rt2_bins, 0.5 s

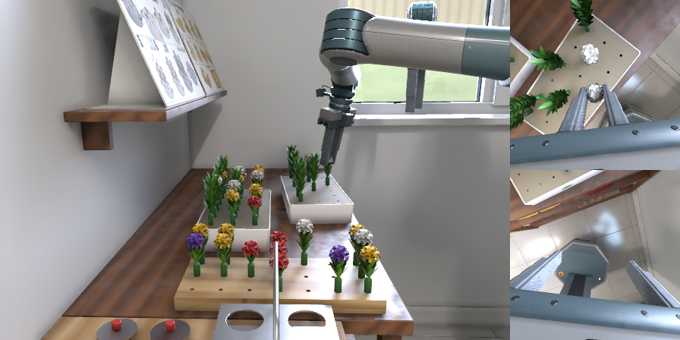R 412 -79 301, 0 0 -100, 0 -100 0, 128. L 633 47 137, 20 -5 -98, -24 -97 0, 30. Base. Camera 201 1231 401, 49 -84 -23, -86 -50 -1

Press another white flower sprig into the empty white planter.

0 128 128 128 128 128 128 0 128 128 118 128 128 128 216 128 128 128
